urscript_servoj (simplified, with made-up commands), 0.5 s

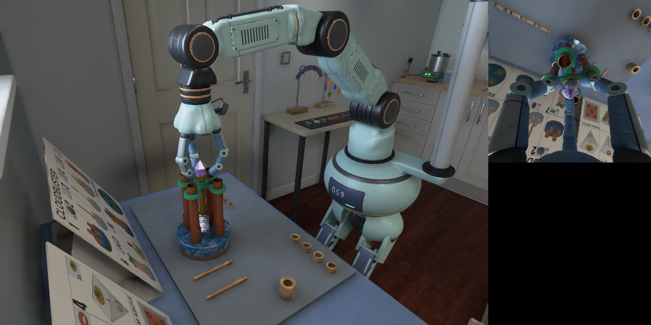R joints 1 39 52 0 81 -82, 622 -9 217, 0 0 -100, 15 99 0, 36, tips 0 -26 146, 23 13 147, -23 13 147. Torso joints 273. Base. Camera 896 515 509, -54 -72 -43, -80 60 1
servoj([0.0151, 0.6876, 0.8995, 0.0026, 1.4163, -1.4393])
rq_move(190)
set_thumb([0.000, -0.026, 0.146])
set_index([0.023, 0.013, 0.147])
set_middle([-0.023, 0.013, 0.147])
set_torso([0.273])
set_base([0.000, 0.000, 0.0000])

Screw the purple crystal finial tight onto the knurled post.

servoj([0.0159, 0.6868, 0.9025, 0.0046, 1.4113, -2.3191])
rq_move(213)
set_thumb([0.000, -0.019, 0.147])
set_index([0.015, 0.009, 0.147])
set_middle([-0.017, 0.009, 0.147])
